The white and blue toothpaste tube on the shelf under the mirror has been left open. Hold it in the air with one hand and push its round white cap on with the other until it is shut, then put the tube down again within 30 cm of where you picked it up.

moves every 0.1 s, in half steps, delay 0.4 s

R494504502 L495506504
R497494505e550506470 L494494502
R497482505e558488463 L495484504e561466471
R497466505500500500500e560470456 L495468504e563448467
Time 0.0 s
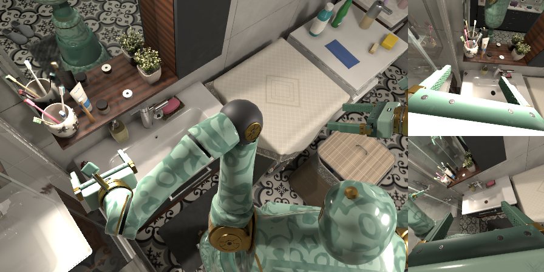C564 R597655341430560539566532568110e679672333 L443672310450555567583509555110e517626322

R498452504e560458456 L494454502e565438465
R497444503e557452456 L493446504e566438467
R497446505e555458457 L493448504e566440470
R496452508e554464461 L494454505e565442472
R496456508e554468461 L495458507e563444472
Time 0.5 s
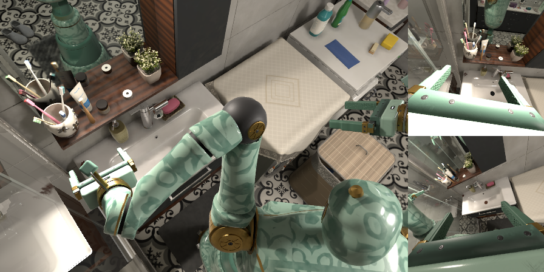C564 R597647341430559539566532568110e682663330 L443664309450555567583509555110e518620320

R496458508e555470463 L496460508e563444472
R496456508e555468460 L495458507e563442472
R496460508e558470460 L492462506e561442471
R497470505e559480462 L494472505e558446470
R497488505e558500463
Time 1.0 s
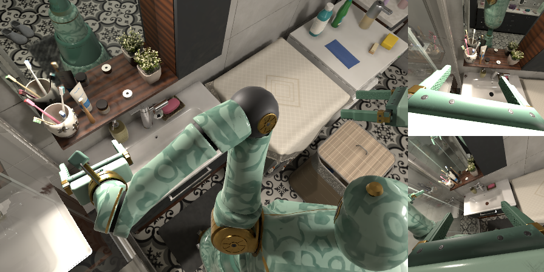C564 R597635341430559539566532568110e683649327 L443652309450555567583509555110e520608319

Re558514463
hold
hold
hold
L488508523497496497460
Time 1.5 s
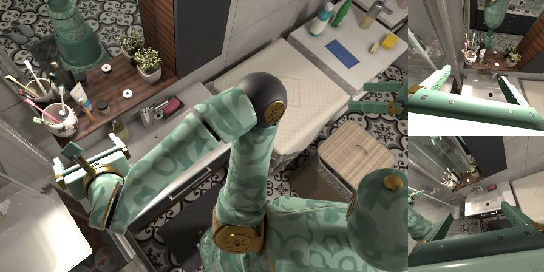C564 R597631341430559539565532568110e685641326 L443647309450555567583509555110e519600318

L480518542496492495460
L472530567495488494472
L467538586494484492500
L464544599495482491500
L464544602495482491500
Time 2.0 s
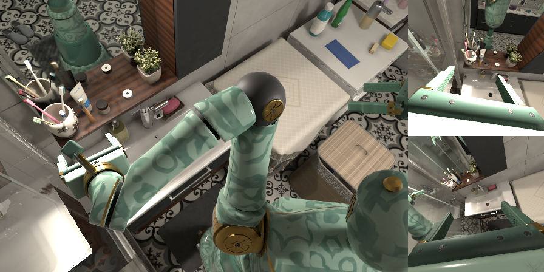C564 R597630341430559540566532568110e685641326 L442649313449557565582508557070e519603323

L463544600494482489500
L463544597494480489500
L463544594495480491500e562578535
L465544593495482491500
L465544596495482491500
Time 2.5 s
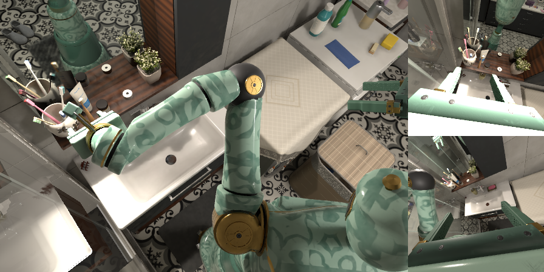C564 R597630342430559539566532568110e685641326 L433661339446565553571503570068e520629346

L464544599494480492500
L463544603494480492500
L464546604495482491500
L460552600496482493500
L457560589495482494500
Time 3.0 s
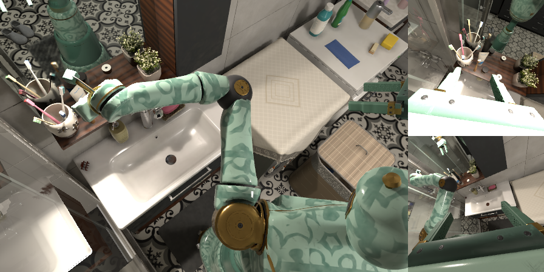C564 R597630341430559540566532568110e685641325 L426671359444572541560501580068e519653354

L450572569496486495500
L448576547499490496500
L456566528500494497500
L467546519499496498500
L480524514
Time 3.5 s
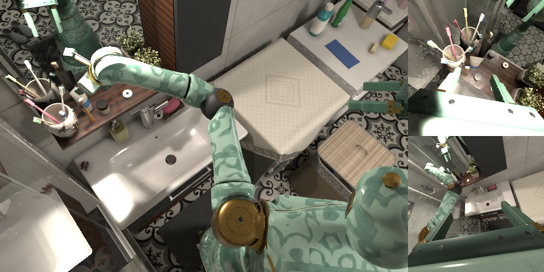C564 R597630342430559539565532568110e685641325 L415688382444578528545500589068e509668354

hold
hold
hold
hold
hold
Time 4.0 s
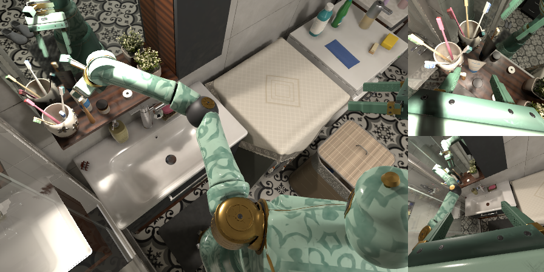C564 R597630341430559539565532568110e685641325 L411696384445579526543500590068e502674353

L480516519
L469530528
L459544536498502501500
L456550541498504501500
L462552542
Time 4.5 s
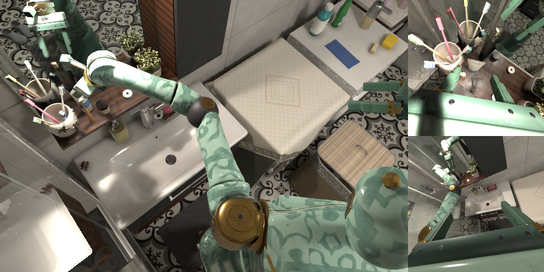C564 R597630341430559539565532568110e685641325 L410697385445579526543500590068e501674352

L471548544499506498500
L483542542
L490534542
L496526539497508500500
hold
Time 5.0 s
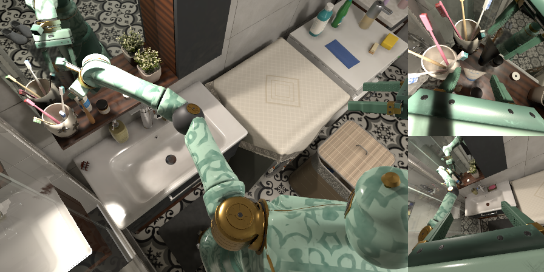C564 R597630341430559539565532568110e685641325 L401707390445579526543500590068e491678348

hold
L502514534499506498492
hold
L502514532497506497492
hold
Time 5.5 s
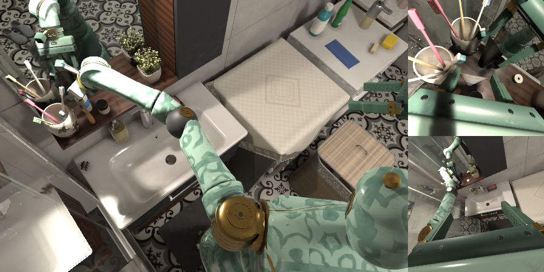C564 R597630341430559539566532568110e685641325 L400710391444579526543500590068e488679347

L500514531497506500492
L500514531497506500500
hold
hold
L501516530
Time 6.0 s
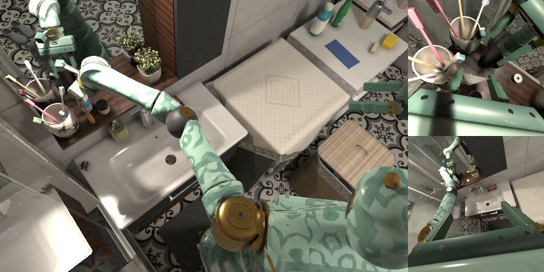C564 R597630341430559539565532568110e685641325 L400710391444579526543500590054e488679347

L500518528e552528517
L499520527e540548508
L497522525495504497500e533556499
L495524522e525556495
L495526522495504497500e521558491
R493508511498498501460 L495514519e522548495
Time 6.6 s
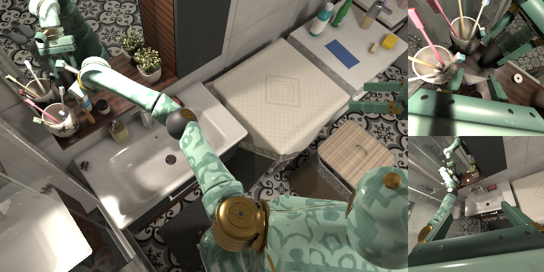C564 R597630341430559539565532568110e685641325 L400710391444579527543500590054e487683346

R490522516500494500460 L495496517
R485540523503490500460 L500472516494502499500
R482560528506486501488 L513456515
R479576535507484502500 L531444513497502500500
R479582538507482502500 L545438507500500500500
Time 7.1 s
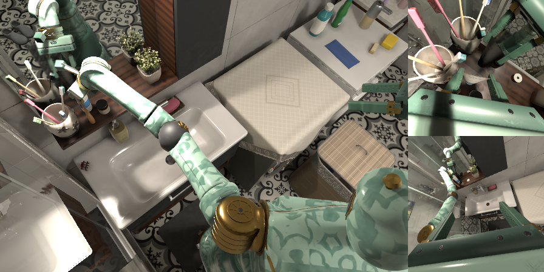C564 R596633342429559538564532570062e685643326 L399707389445579526543500590054e482690341

R476586537507482502500 L564446502501500502500
R475588536507480502500 L581462491500502500500
R474588534507480502500 L595484484497506500500
R475588536508482504500 L603498481497510500500
R475588536508482504500 L605512484499516498500
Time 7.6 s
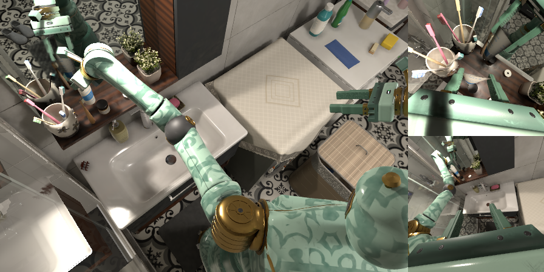C564 R591654350423557530552527581060e686659329 L413692389444578527544500590054e490688346

R475588536507482502500 L605526486499520498500e633536502
R475588536508482501500 L605536492496524498500e634534494
R474590537508482501500 L604542498496526498500
R476590537507482502500 L602544499499528498500
R476590537507482502500 L604542501499528498500
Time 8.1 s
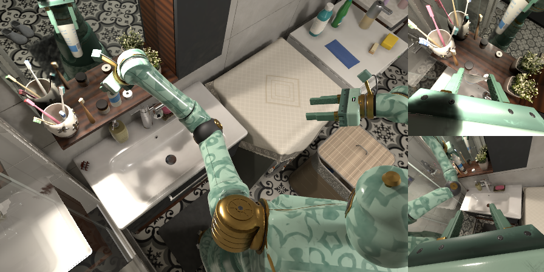C564 R586674357419554521538522590060e685677330 L439691384447578534554500584054e513699348

R476590537507482502500 L605544499499530498500e615538455
R475590536508482501500 L605544499497530500500e587556439
R475590536508482501500 L604544498499530498500e575562431
R475590536508482501500 L605544499499530498500e573554428
R477590535507482502500 L607544501499530498500e573546425
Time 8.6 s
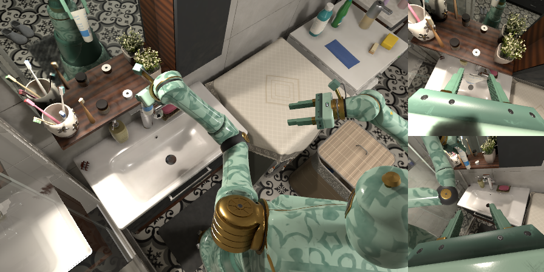C564 R580699367415552510520514597060e680691329 L470701382458578546575500567054e534709341

R478590536508482501500 L608544500499530498500e563544423
R479592538508482501500 L608544500499530498500e551546420
R474592537508482501500 L607546501499530498500e538542420
R463584530508482501500 L607548501497530497500e524540421
R448570519506486501500 L607548501499532496500e520534427
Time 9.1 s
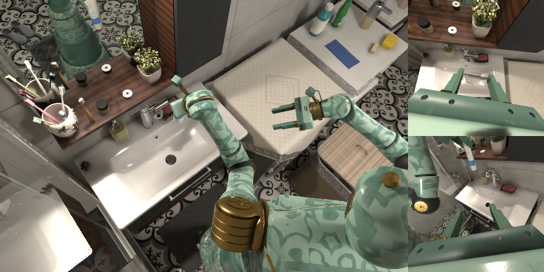C564 R574722374414551499503507600060e670701330 L498710381471579555589501545054e540726325

R446552510504490499500 L608548500500532497500e521528431
R454536504504494499500 L610546498499532498500e520522440
R471522506 L608544497499530498500e511516450
R485512507 L606542494499528498500e513512459
R494506508500500500500 L589538495499524498500e517510468
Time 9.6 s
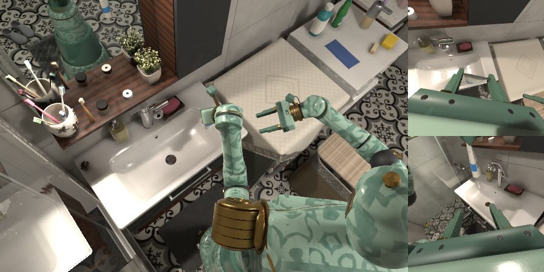C564 R564739378414550490489502599060e653706332 L526720380487579560598501520054e536737308

L566532498499520498500e524504475
L538524502499514498500
L515514506
hold
L497510505500500500500
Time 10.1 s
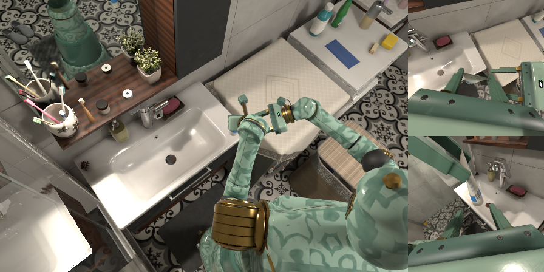C564 R562741378414550490489501599060e650707332 L549727377500579561600501500054e534740301

L497510505
hold
hold
hold
hold
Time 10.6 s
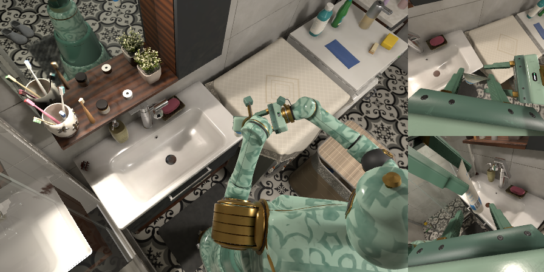C564 R562741378414551490489501599060e650706332 L551728378501579561600500498054e534740299

R493508511 L495512507
R493508514 L495514509
R494508512 L495514509
R495506509
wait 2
R478514505
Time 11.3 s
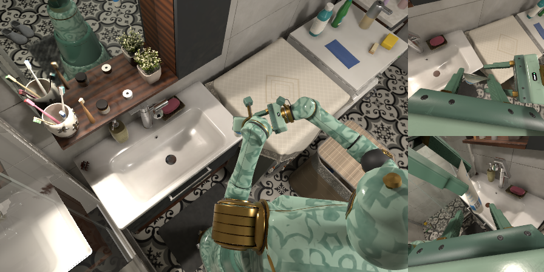C564 R561741379414551490489501599060e649706332 L550728378501579561600500498054e534740299

R458522503501500502500
R446526503
R446526503
R455524505
R468522508
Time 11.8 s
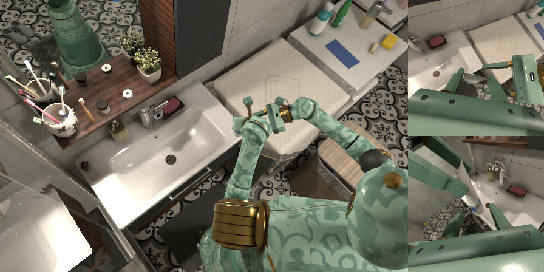C564 R556743378414550490488500599060e645707332 L551728378501579561600500498054e534741299

R482516510
hold
hold
R495506509500500500460
R495508509500500500460
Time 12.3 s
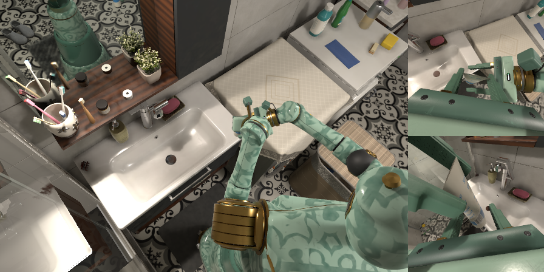C564 R548747377414550490488500599060e636708332 L550728378501579561600500498054e534740299

R496508511500500500460
R496508511500500500469
hold
hold
hold
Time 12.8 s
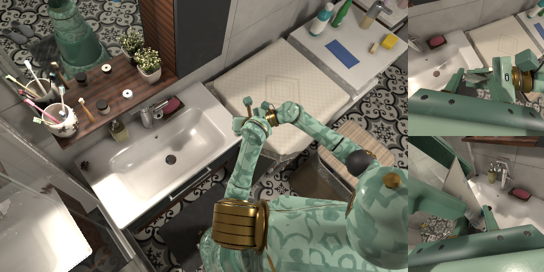C564 R548747377414550490489500599030e637708332 L550728378501579561600500498054e534741299

hold
hold
L497508505500500500513
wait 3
L495508504
L495494494
L490480482
L469470478503494503500
L443472484507486505500e532496498
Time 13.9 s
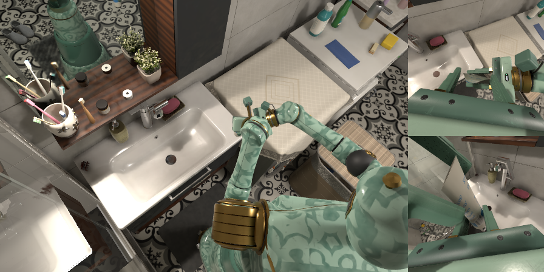C564 R549747377414550490489500599030e637708332 L550728378501579562600500498067e534741299

L412488502511478507500e522502482
L390510523515474509500e493510472
L379522535519472510500
L377524536520470512500
L379520535520470512500
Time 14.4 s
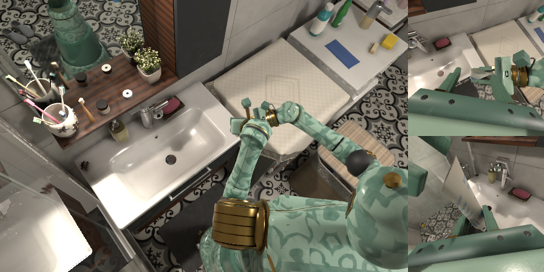C564 R549747377414550490489500599030e637708332 L540720373493575566600503507067e532741300

L382518532520470512495
R496506511 L382520532522470511500
L379518532522470511500
L379518529520472512500
L379518529520472512500
